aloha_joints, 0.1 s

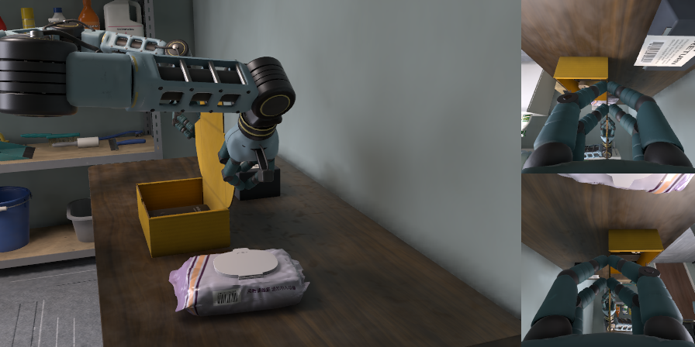R joints 95 55 -102 68 -44 77 5, 554 -266 176, 0 64 -76, -100 -1 0, 0, tips 19 -7 130, 19 7 131, -19 4 130, -19 -9 131. L joints 98 50 -106 79 -45 65 17, 550 167 176, 1 -64 -77, 100 1 0, 0, tips 19 5 131, 19 -7 132, -19 -5 131, -19 8 131. Torso joints 631. Base. Camera 308 -1156 445, 29 92 -28, 95 -30 -1
[1.706, 0.870, -1.842, 1.387, -0.786, 1.132, 0.301, 0.00, 0.019, 0.005, 0.131, 0.019, -0.007, 0.132, -0.019, -0.005, 0.131, -0.019, 0.008, 0.131, 1.650, 0.958, -1.774, 1.179, -0.774, 1.351, 0.084, 0.00, 0.019, -0.007, 0.130, 0.019, 0.007, 0.131, -0.019, 0.004, 0.130, -0.019, -0.009, 0.131, 0.631, 0.000, 0.000, 0.000]

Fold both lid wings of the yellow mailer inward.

[1.707, 0.846, -1.840, 1.402, -0.793, 1.107, 0.332, 0.00, 0.019, 0.002, 0.130, 0.019, -0.001, 0.129, -0.019, 0.000, 0.129, -0.019, 0.003, 0.129, 1.651, 0.955, -1.772, 1.222, -0.781, 1.321, 0.120, 0.00, 0.019, -0.005, 0.130, 0.019, 0.003, 0.129, -0.019, 0.001, 0.129, -0.019, -0.005, 0.129, 0.631, 0.000, 0.000, 0.000]
